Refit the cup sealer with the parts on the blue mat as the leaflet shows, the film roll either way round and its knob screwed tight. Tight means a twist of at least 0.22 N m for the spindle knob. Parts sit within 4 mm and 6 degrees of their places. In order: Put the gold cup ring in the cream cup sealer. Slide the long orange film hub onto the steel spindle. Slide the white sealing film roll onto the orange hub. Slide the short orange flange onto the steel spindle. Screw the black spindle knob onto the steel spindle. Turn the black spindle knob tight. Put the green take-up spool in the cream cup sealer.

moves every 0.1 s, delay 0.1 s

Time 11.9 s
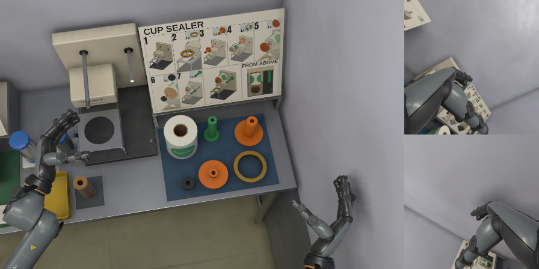C569 R566743311462487592592502539096t517487622i529606624m506607625r482607621e532782183 L427757351588484545544491411096t517513622i529394624m506393625r482393621e362804236

hold
B502500506
B506500520
R499500501 B511500538
R498500503 L497501502 B515501554
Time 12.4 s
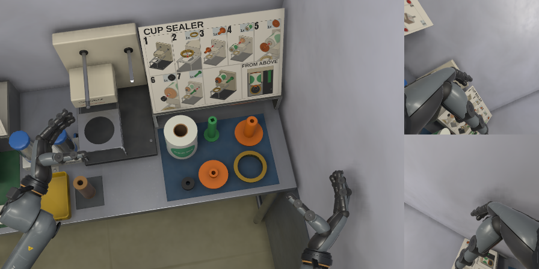C569 R563743316459487590591502542096t517487622i529606623m506607625r482607621e533782185 L423757351587484548547491412096t517513622i529394624m506393625r482393621e361804235

R497500504 B517501562
B518501562
B516501554
B512501541
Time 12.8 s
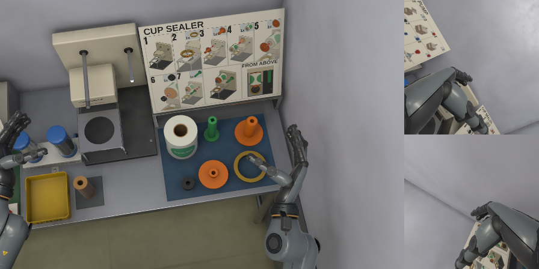C569 R540743342444487581582502557096t517487622i529606623m506607625r482607621e535782206 L396757351577484562561491422096t517513622i529394623m506393625r482393621e357804225

B506500523
R502500497 L502499499
R503500497 L503499499
hold
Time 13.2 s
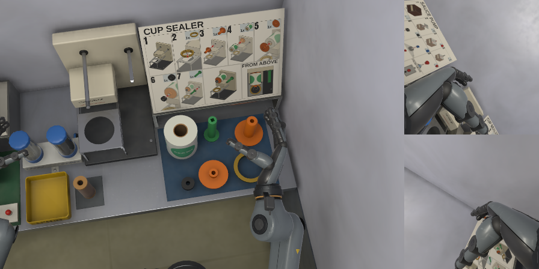C569 R531743349439487578578502562096t517487622i529606623m506607625r482607621e534782215 L387757349573484567566491426096t517513622i529394623m506393625r482393621e355804220

hold
hold
hold
hold
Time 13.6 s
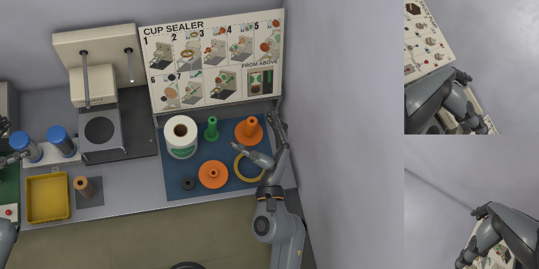C569 R532743348439487578579502562096t517487622i529606623m506607625r482607621e534782215 L388757349573484567566491425096t517513622i529394623m506393625r482393621e356804221

hold
hold
Rr501492501
Rr503463497
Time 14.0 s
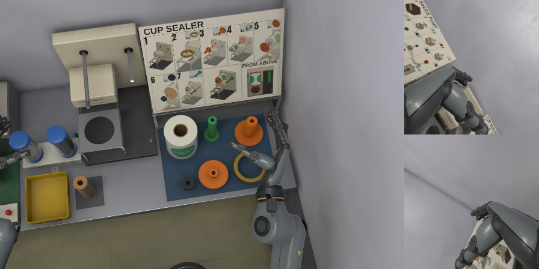C569 R532743348439487578579502562096t517487622i529606623m506607625r482606621e534782215 L388757349573484567566491425096t517513622i529394623m506393625r482393621e356804221

Rr505438472
Rr504448451
Rr501475456
Rr500495477
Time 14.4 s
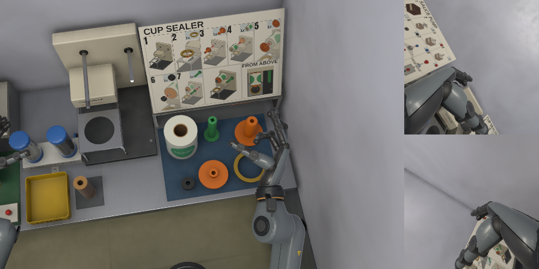C569 R532743348439487578578502562096t517487622i529606623m506607625r487541583e534782215 L388757349573484567566491425096t517513622i529394623m506393625r482393621e356804221

Rr500498492
Rr500500495
R501501501500500502500t500505502i499495501m500494500
R502503502501500504500t500511502i499489501m500489500r500501498
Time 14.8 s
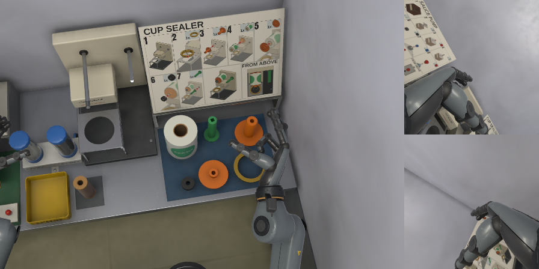C569 R532743348439487578578502562096t517487622i529606624m506607625r487540568e534782215 L388757349573484567566491425096t517513622i529394623m506393625r482393621e356804221

R504507505502500509500t500511502i499488501m500488500
R508511508503500516500t500511500i499488500m500488500
R510516511504501522500t500510500i499489500m500488500
R512520513504501527500t500509500i499489500m500488500
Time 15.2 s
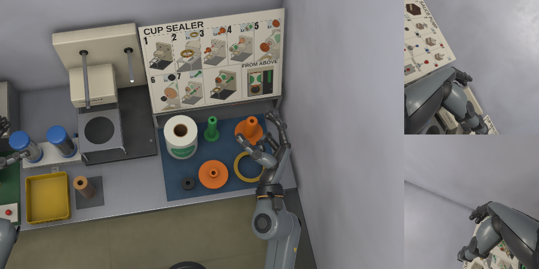C569 R535746351442473577577514562072t517502624i527590625m506591625r487540567e531788218 L388757349573484567566491425096t517513622i529394623m506393625r482393621e356804221

R513522514504502529500t500511500i499489500m500488500
R513523513504503529500t500510500i499489500m500488500
R512524512504503529500t500509500i500495500m500495500
R512526511504504529500t500503500
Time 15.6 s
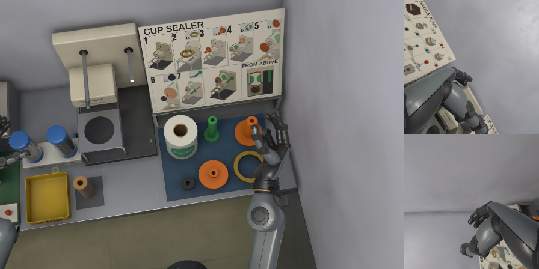C569 R541755357462448576567541562045t517514624i526576625m506576625r487540567e523797224 L388757349573484567566491425096t517513622i529394623m506393625r482393621e356804221

R511527510504504529500t500508499i499493499m500494499r500500499
R511527509503505529500t500500499i500498500m500497500
R510527509503505530500t500502500i500498500
R510527508503505530500t500501500i500502500
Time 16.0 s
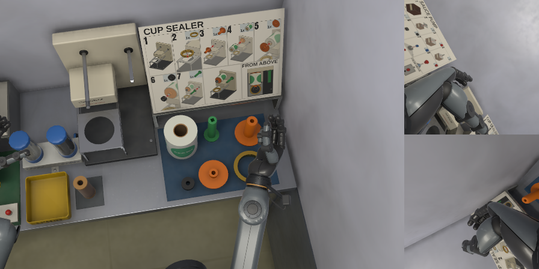C569 R546765361493433574548563561037t517519623i526572625m506572624r487540566e515803229 L388757349573484567566491425096t517513622i529394623m506393625r482393621e356804221

R510528507503505529500r500500501
R509528507502505529500
R508528506502506529500
R507527505503506529500e507501506
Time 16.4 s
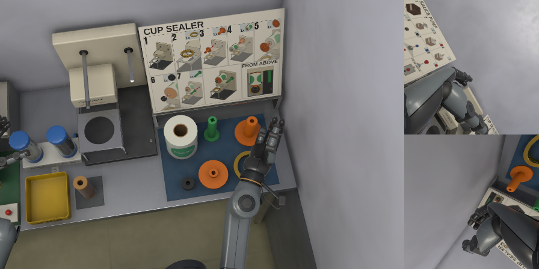C569 R551777364528435571521576561036t517520623i526573625m506573625r487540567e514806232 L388757349573484567566491425096t517513622i529394623m506393625r482393621e356804221

R506528504503505529500e518496504
R506528503502505529500e525492503
R505527503502505530500e527490504
R504526502502505530500e520493505
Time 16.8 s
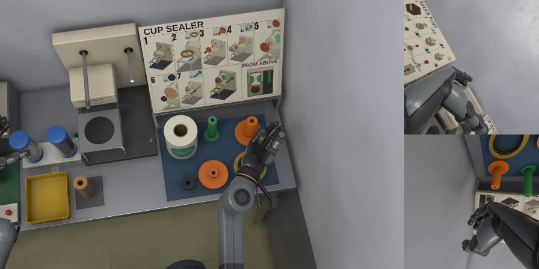C569 R555790365559451564493576564036t517520623i526573625m506573625r487540567e519805235 L388757349573484567566491425096t517513622i529394623m506393625r482393621e356804221

R504525501501505529500
R503525500501505529500
R502524499501505530500
R502524498501505530500e510496503
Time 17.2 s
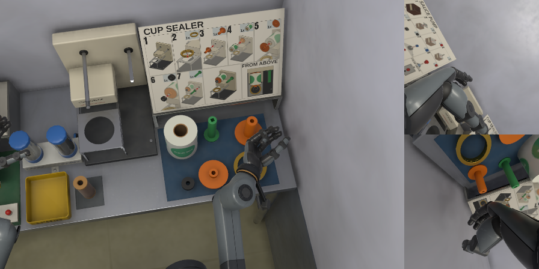C569 R557802366579481558466566567036t517520623i526573625m506573625r487540567e523804237 L388757349573484567566491425096t517513622i529394623m506393625r482393621e356804221

R501523498501505529500e513494502
R501522497500506529500
R499521496500506530500
R498520496500506530500
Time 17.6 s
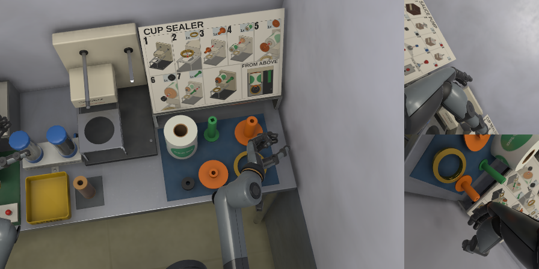C569 R558813364584516551448546572036t517520623i526573625m506573625r487540567e526803238 L388757349573484567566491425096t517513622i529394623m506393625r482393621e356804221

R497520495499506529500
R497519495499506529500
R497518494499506529500
R496517493498507529500
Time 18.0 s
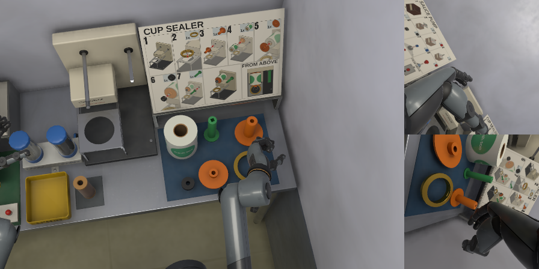C569 R557823362574552543440521577036t517520623i526573625m506573625r487540567e527802238 L388757349573484567566491425096t517513622i529394623m506393625r482393621e356804221

R494516493498507529500
R493516493497508529500
R493515492496509528500e497502503
R493514492496509528500e495504503
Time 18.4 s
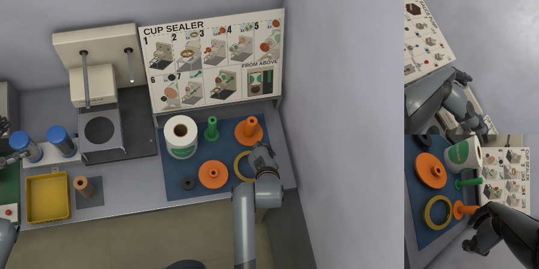C569 R553831358549580534445499583036t517520623i526573625m506573625r487540567e528802238 L388757349573484567566491425096t517513622i529394623m506393625r482393621e356804221

R492513492496510528500
R491512492495510527500
R491511492495510525500
R491510492495510523500e503498498
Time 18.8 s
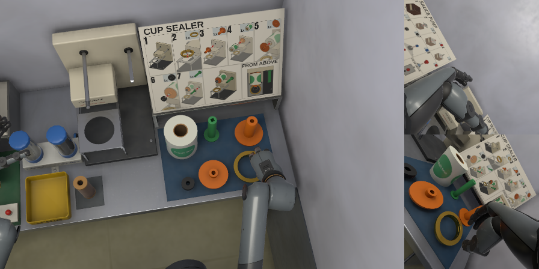C569 R548837354517596523461485591036t517520623i526573625m506573625r487540567e526803239 L388757349573484567566491425096t517513622i529394623m506393625r482393621e356804221

R493508494496508518500e508494496
R496505496497505511500
R498502498499503506500
hold
